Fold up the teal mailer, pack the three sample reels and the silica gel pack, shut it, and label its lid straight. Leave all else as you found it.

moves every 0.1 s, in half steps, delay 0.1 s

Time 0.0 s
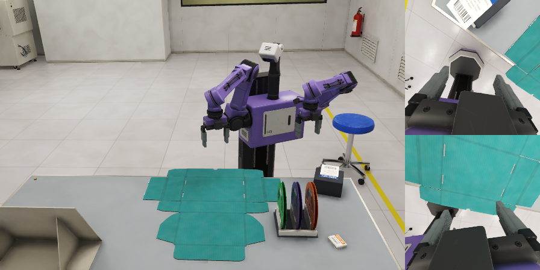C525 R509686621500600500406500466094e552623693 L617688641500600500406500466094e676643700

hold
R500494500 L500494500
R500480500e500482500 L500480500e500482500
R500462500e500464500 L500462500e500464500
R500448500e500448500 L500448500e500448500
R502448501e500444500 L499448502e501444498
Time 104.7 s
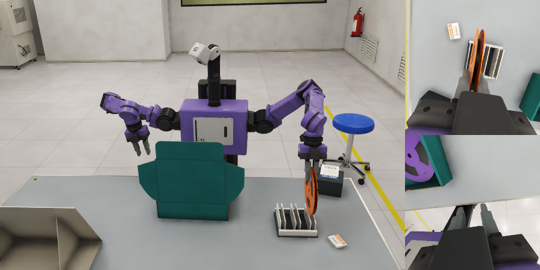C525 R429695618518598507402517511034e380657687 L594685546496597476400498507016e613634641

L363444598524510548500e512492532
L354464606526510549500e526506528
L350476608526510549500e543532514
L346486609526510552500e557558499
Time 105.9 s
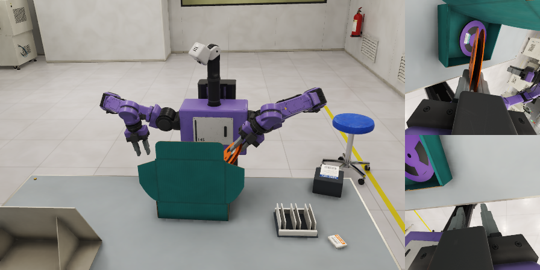C525 R429695618518598507402518511034e380656687 L523677582435575508425434508016e618642636

L337542492503500518500
L348538491501498517500
L368534493501498514500
L410524496501498511500
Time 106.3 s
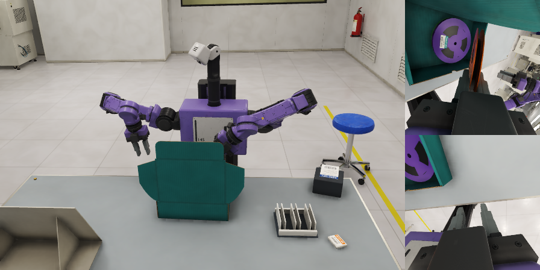C525 R429695618518598507402517511034e380656687 L497683580428569510431428507016e604640625

hold
L482504500
hold
hold
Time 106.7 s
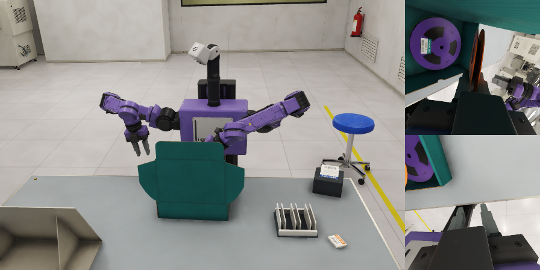C525 R429695618518598507402518511034e380656687 L486686580425566509435425507016e597640621

R500500500
L498514499500500503500
L498536499501500508500
L498558496501500511500
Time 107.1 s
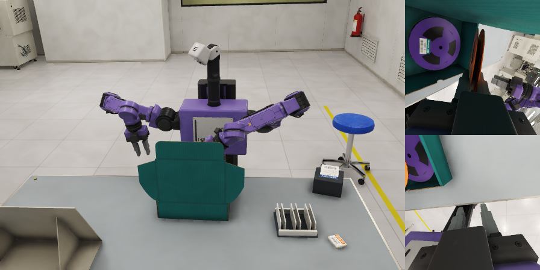C525 R429695618518598507402518511034e380656687 L485687580425565509435424507016e596640620

L498570496501500514500
L500572494501500514500
L501570496501500514500
L504564495501500511500
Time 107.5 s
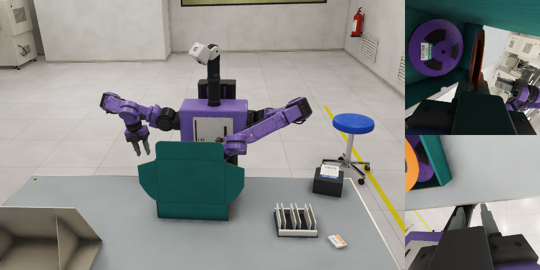C525 R429695618518598507402518511034e380656687 L485697579421560510440420506016e599647617

L505558497501500508500
L505552497500500506500
L505546497500500506500
L507536498500500503510
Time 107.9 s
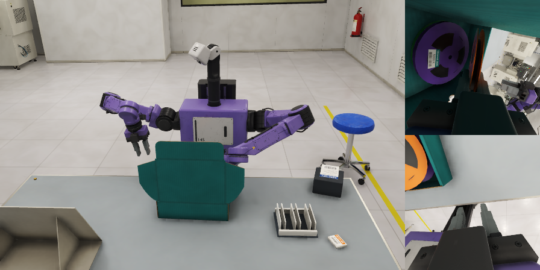C525 R429695618518598507402518511034e380656687 L485706578417556510445417506016e601654614

L507524498500500500500
L507514498499500492530
L508510499499500486500
L508510499499500477524
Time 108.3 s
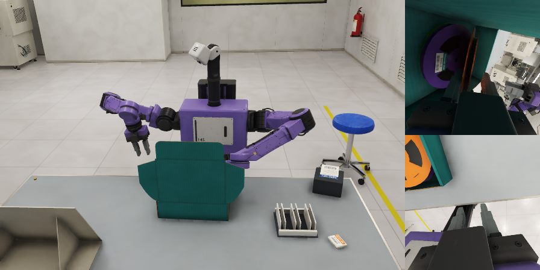C525 R429695618518598507402518511034e380656687 L487711578417555510445417506051e601657613

L508514499498500472500
L511522499496500465518
L511532499496500459500
L517542499494500455500
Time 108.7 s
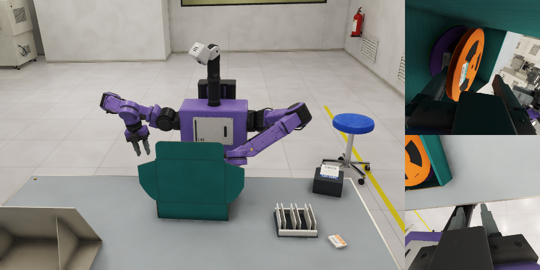C525 R429695618518598507402518511034e380656687 L488714578426566510434425507094e596650614

L524548497494500455500
L535544496493500457500
L545530494495500461500e456462517
L542516494496498468500e471470517
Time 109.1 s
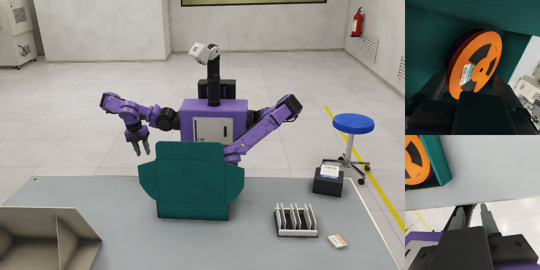C525 R429695618518598507402518511034e380656687 L491721578444582508418443509094e586641616

L530506497
L515502498
hold
hold
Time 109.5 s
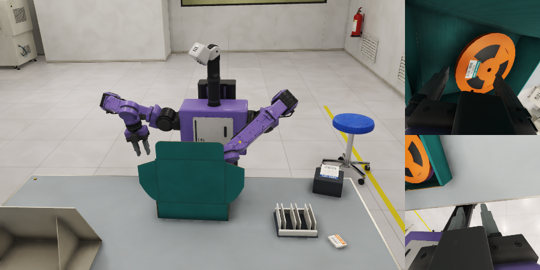C525 R429695618518598507402518511034e380657687 L496723577456589506411455509094e582638618

hold
L511444499498500499500
L524388497
L542344494495496493500
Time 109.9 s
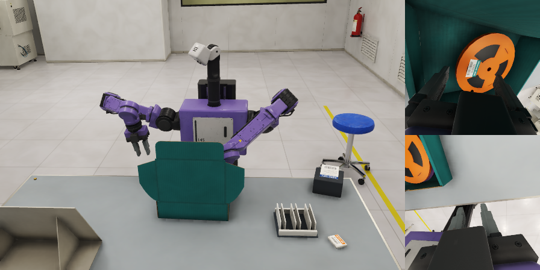C525 R429695618518598507402518511034e380657687 L497719576456590506411456509094e583637618

L561338495494490489500e536442571
L593360494492486485500e549450578
L626394493492484482480e566464579
L658438495492484482500
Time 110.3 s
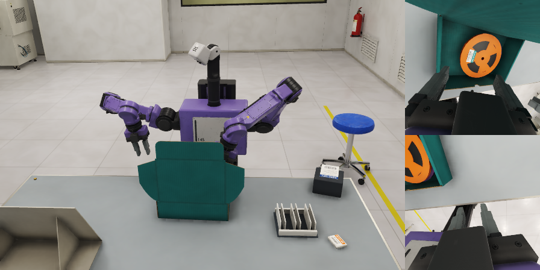C525 R429695618519598507402518511034e380656687 L508695575461592500408461506094e589628629

L677476496492486482500
L685500492492486482500e594510569
L686512485492486482500e604536551
L683518467492486482500e609566527
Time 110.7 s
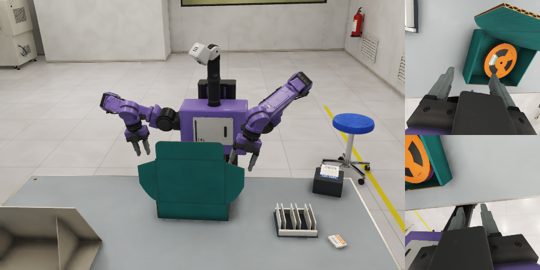C525 R429695618518598507402518511034e380657687 L536690574470595492405470500074e603626642

L678522446490486481500e605590502
L671526421490484481500e578586484
L662526400492484479500e544564474
L653526387492484479500e510540464
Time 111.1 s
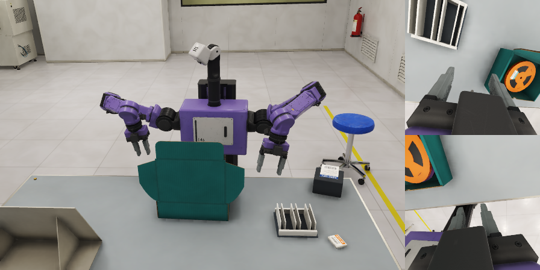C525 R429694618518598507402518511034e380657687 L563693565479597485403478494074e619638644

L645526377490484481500e490526454
L641528373490484481500
L640534370489484482500
L636548372489484482500
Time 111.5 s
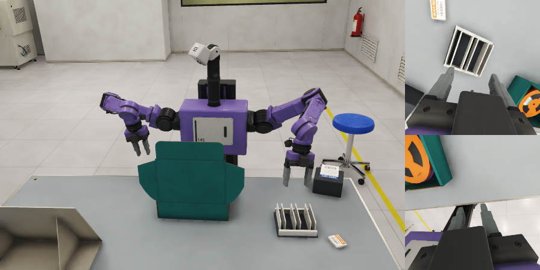C525 R429695618518598507402518511034e380657687 L586697546490597479402487486074e620643638

L629564377489484482500
L619586386490486481500
L608602395489486482500
L585612415492490485500
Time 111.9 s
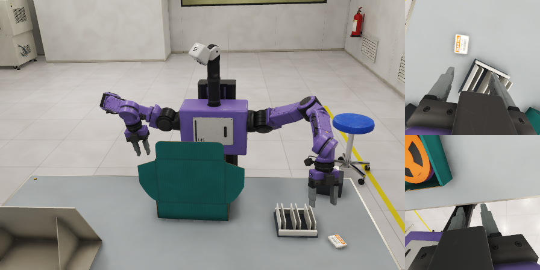C525 R429695618518598507402518511034e380657687 L606707527501597475402495478074e613649626

L561608434492494491500
L534580458495496493500
L517544478495498496500
hold
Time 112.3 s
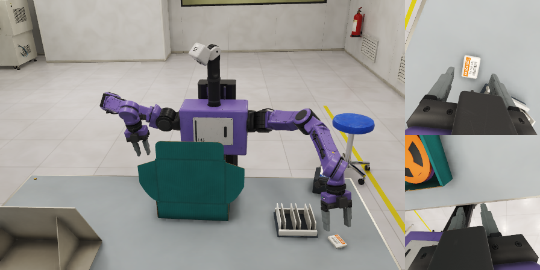C525 R429695618518598507402518511034e380657687 L615722516507596472403499475074e607659616

L501506498
hold
hold
L502526494
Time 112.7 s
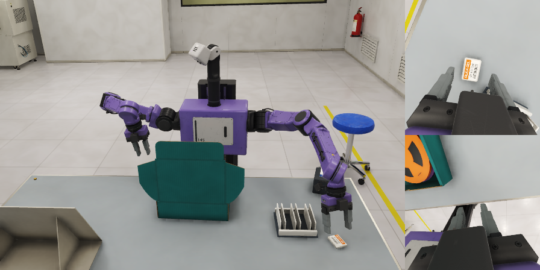C525 R429695618518598507402518511034e380657687 L616724516507595471403500474074e607661615

L505552488
L505570486
L503568487
L501548493
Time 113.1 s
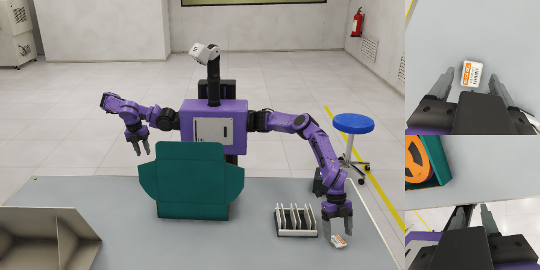C525 R429695618518598507402518511034e381657687 L616731514507596471403500474074e606664613

hold
hold
hold
hold
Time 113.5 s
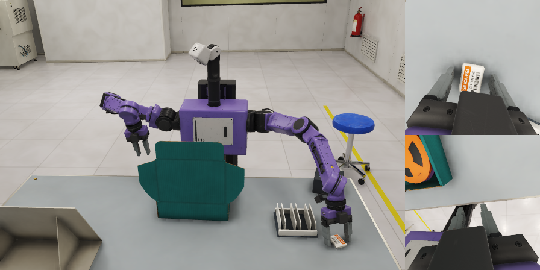C525 R429695618518598507402518511034e380657687 L616736514507595471403500475074e605667611

L500500500500498500460
L500500500500498500460
L500500500500500500460
L500500500500500500460
L500500500500500500490
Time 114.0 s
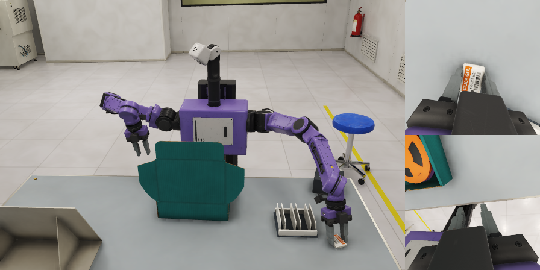C525 R429695618518598507402518511034e381657687 L616736514508595471403500474043e605667611

L500500500500500500490
L500500500500500500490
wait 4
R508476470515524486500e511480470 L491446511e514470518
R516450439531548471500e520468438 L475398526500504500500e525438535
R523430416544566459500e531454416 L447374554500512500500e544408562
R526422406548574454496e538452414 L419386583500520500500e552404580
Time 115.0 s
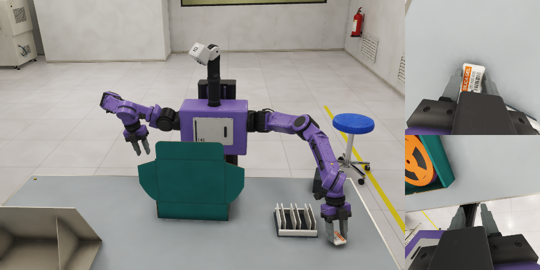C525 R430692614525596511405522522034e382654683 L615730515508595471403500474043e606663614

R529420400549576453500e543454418 L398408607502524501500e556414591
R529416398549578453500e546462423 L386424618502526501500e550428592
R527416393548578454500e543472426 L381434624503528500500e541442587
R525414389548578454500 L378440627503528500500e534452580
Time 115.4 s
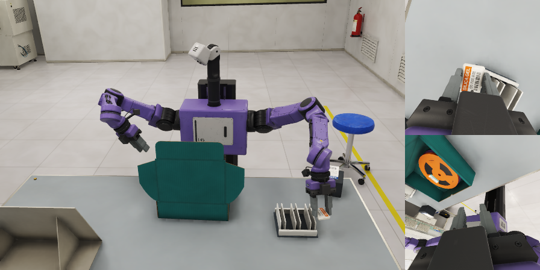C525 R434679599554582520430531564030e388646670 L601713529504595469401500485043e615649627

R524414388549578453500 L378440627503528500500e526460573
R524414388548578452500 L378440627503528500500e519464567
R525418386548578452500 L378442627504528501500e515474556
R528424386547576453500 L375444624504528501500e518494537
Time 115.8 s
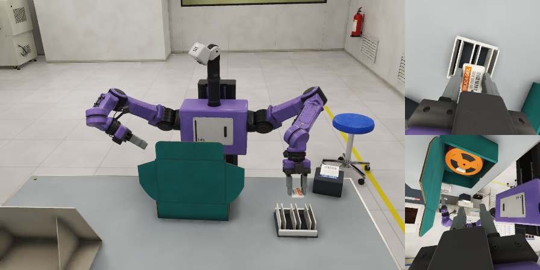C525 R438665581579560511471522593030e395644659 L582703549500595469400500501043e620641640

R541440384536558465500 L366452616503528500500e512508511
R551456388523538477500 L356460603503530500500e492498491
R545476415511520488500 L344476578503530500500e461476471
L332490558502530501500e429456456
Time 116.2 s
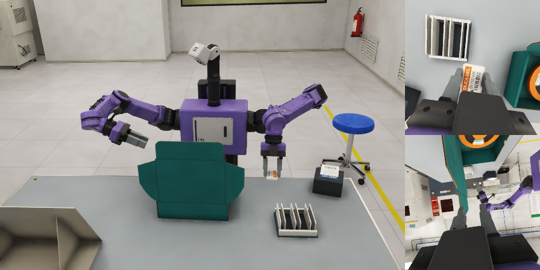C525 R444655564590542493506503600030e401644650 L561695567495595470401500516043e622641644

L321504540502528501500e404452445
L315510532500528500500e388456439
R498498499 L314516523500528503500e378466436
L316520519500530503500
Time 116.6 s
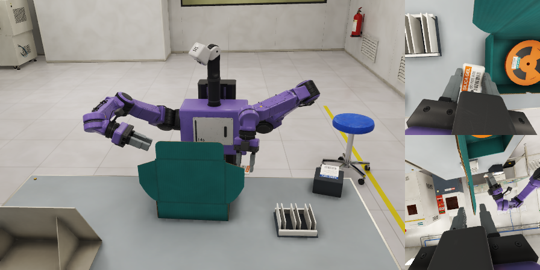C525 R447654558591540490511501599030e404645646 L534694575492596472405501531043e608633636

L317528515500530503500
L318536513500528503500
L325556506500522503500
L338574499500516503500e359530448
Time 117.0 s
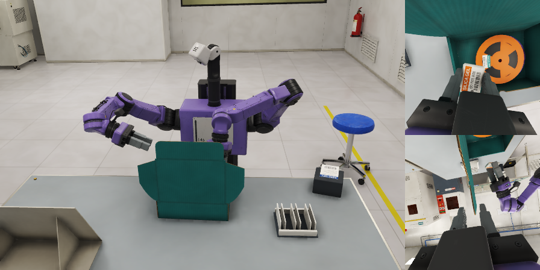C525 R448654557591540490511501599030e404645646 L505698577487596474411501545043e586629627

L365588490499510502500e376542453
L394588487
L431566490
hold
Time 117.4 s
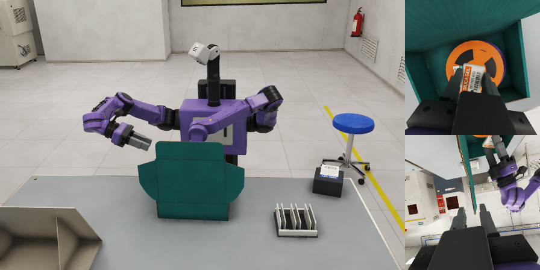C525 R447654557591540490511501599030e404644646 L482710576486596475414501551043e565635619

hold
hold
hold
hold
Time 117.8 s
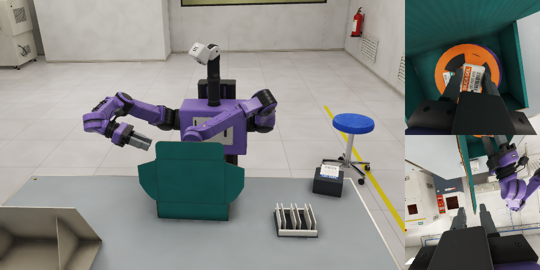C525 R447654557591540490511501599030e404644646 L478715575485595474414500551043e561637618

hold
L500516500
L500532500
L500546500
L500548500
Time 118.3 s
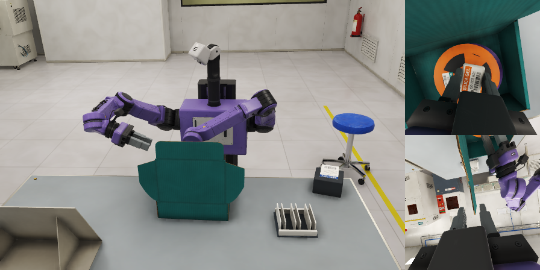C525 R447654557591540490511501599030e404644646 L478717575485595474414500552043e560637618

L500544500
L502540501
L502528501
L502516501500500500517
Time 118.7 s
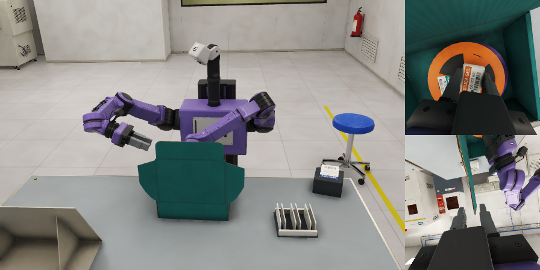C525 R447654557591540490511501599030e404644646 L477724575485595474414500551043e559639616

Le504508495
hold
hold
hold
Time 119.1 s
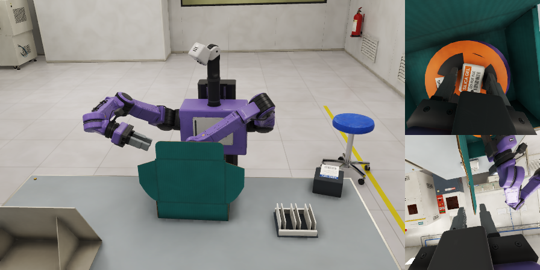C525 R447654557591540490511501599030e404645646 L478726575485595474414500552060e558641616

hold
R517508499 L506448502
R535516496503500500500 L517400505
R551522494 L543368514e566446534
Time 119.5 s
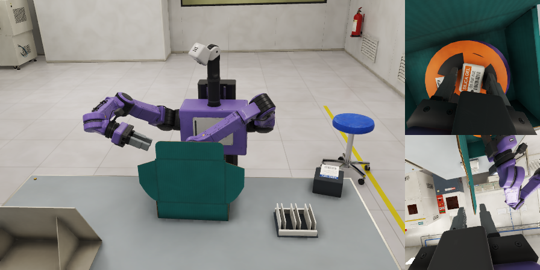C525 R448654557591540490511501599030e405645646 L478725575485595474414500552060e559640616

R553520494 L574372525503498503500e592448538
R539516495 L607396530516482509500e620462533
R524510497500500500470 L630424531534466516500e640482532
L645450529550450522500e651504528
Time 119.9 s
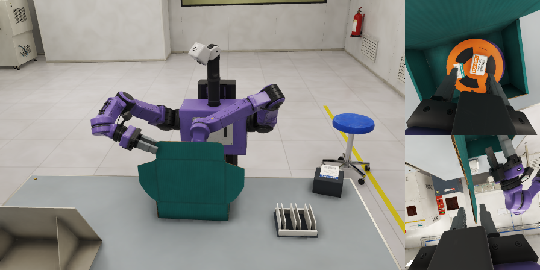C525 R455657556591540490511500599030e406644645 L487705578484596475413498550060e572632622

R503502503494500500500 L649466524558442527460e652524530
R502504513465500504500 L638474512566436531460e636538527
R503506524432500507500 L620476499570430532460e616546519
R504512532406500510500 L598476482576424535473e591550511
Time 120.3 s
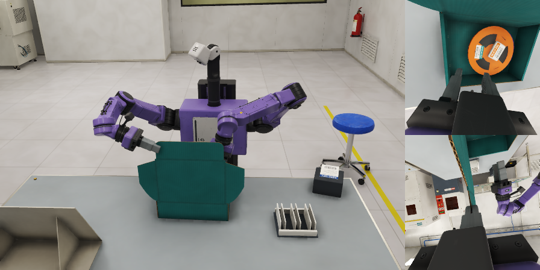C525 R456658556591540488511504599002e405643647 L510698582474596496405475519027e596634626

R504518535393500513500 L580476472577420536500e573552505
R504524532387500513500 L570478460580418539500
R502530528386500512500 L565476453580418539500
R503534524386498512500 L565474448580420539500
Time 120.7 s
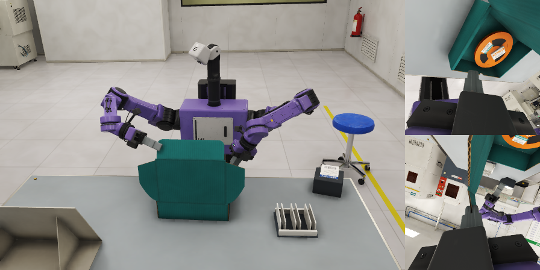C525 R457659562589533468509555583002e393644662 L524693579451585519416460465000e610642628

R503538521387498513500 L563472443578420539500
R502540515389498511500 L561474439578420539500
R501542511389498511500 L558474434576420538500
R499544504389500511500 L553476421569428534500
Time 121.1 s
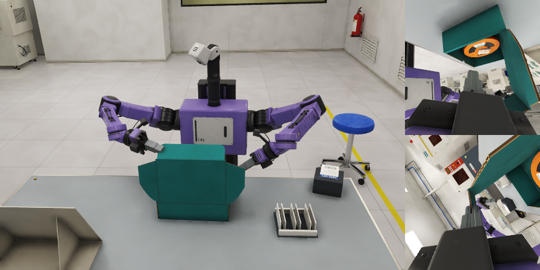C525 R458664566587513453504594533002e382658671 L534689570425562523451471418000e618649630

R496542499394502511500 L542480404557440529500
R494532495423502509500 L521486380537462519500e462524446
L490494369
L438498395
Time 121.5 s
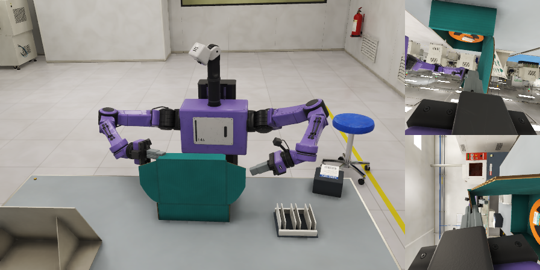C525 R458670566587490452498597476002e379672670 L542685556410542511486498401000e619654628

R494506498496502502500 L398502437502498501522
L406500489
L439500524497498500527
L470500540
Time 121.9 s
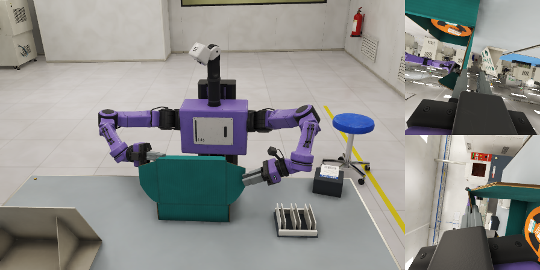C525 R458671566587487453497595469002e379673670 L531685543409540511489502401022e606655617

L477500544497500500516
L465500543
L449498540
L434498533
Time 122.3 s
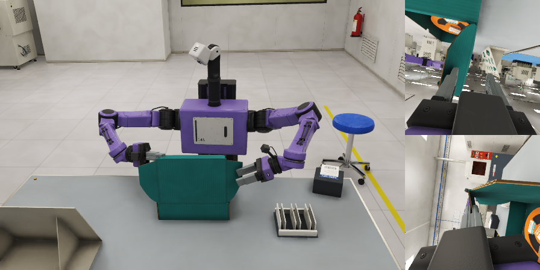C525 R457671566588487454498595469002e379673670 L527685549409540509490501400058e609653620

L428498522
L428498509
L433498497500500500503
L447500491
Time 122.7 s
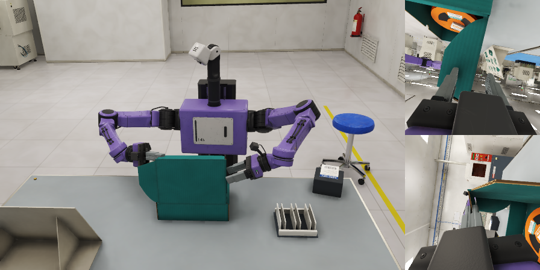C525 R457671566587487452497595469002e379673670 L517685552409540510490500401058e607650620

L465500488500500500460
L482500490500500500460
L492500493500500500460
L497500495497500500479
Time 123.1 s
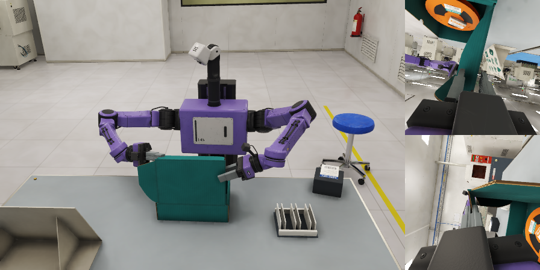C525 R457671566586487451497595469002e379674671 L511685551409540510489501401021e603650617

L497500497
hold
L497500500500498500500
hold
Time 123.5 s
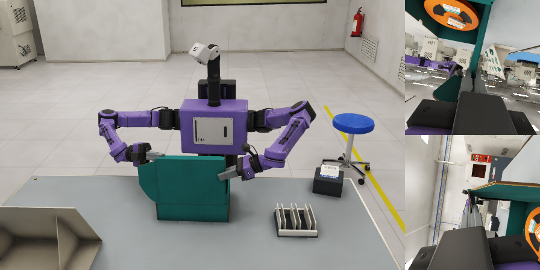C525 R457671566587487452497595469002e379673670 L511685551409539511489500401007e602650617

hold
R500500500500500500500
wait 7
R500500500500500500522
hold
hold
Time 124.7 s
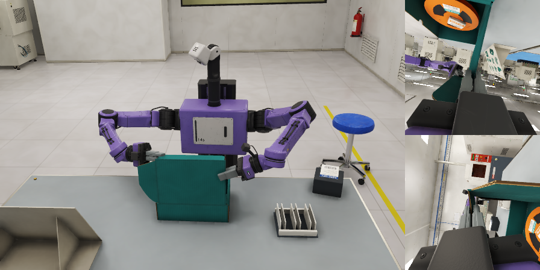C525 R457671566587487452497595469022e379673670 L511685551409539511488500401007e602650617

hold
R496500502507500501500
R485490511534498498500
R470478522563498494500
R450464533582500492500
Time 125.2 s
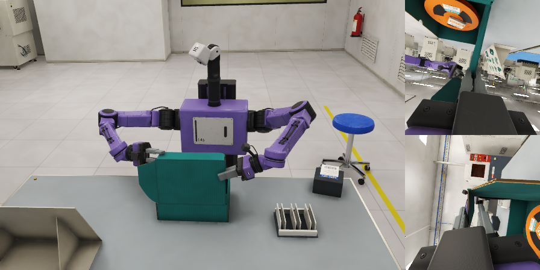C525 R457671566587489452497597474024e379673671 L511685551409539511489500401007e602650617

R430464537590500491500
R403478532599500491500
R382498516606500489476
R382522492613500490500
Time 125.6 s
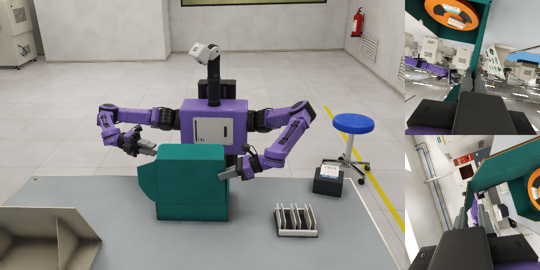C525 R447666572587508452502598520024e378668679 L510685551409539510489500401007e602650617

R396542464616500490500
R423562433617498491500
R447572411614498491500
R474572405606498492500
